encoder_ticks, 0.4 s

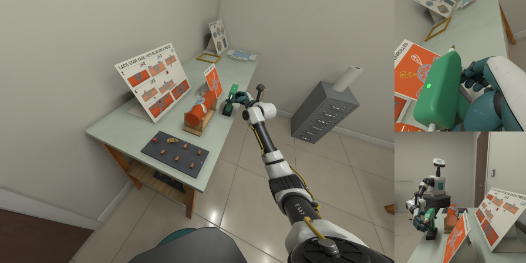R joints 34 39 87 39 -38 79, 693 -451 99, 75 57 -34, 60 -80 -3, 69, tips 15 5 124, 21 89 126, 4 89 125, -12 90 122, -27 88 109. Torso joints 193. Base. Camera 165 -34 502, 62 -27 -74, -34 -94 6
2440,2489,3040,2488,1614,2942,69,15,5,124,21,89,126,4,89,125,-12,90,122,-27,88,109,193,0,0,2048

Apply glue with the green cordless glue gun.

2440,2489,3039,2488,1614,2942,63,15,6,124,21,85,126,4,81,125,-12,82,122,-27,80,109,193,0,0,2048
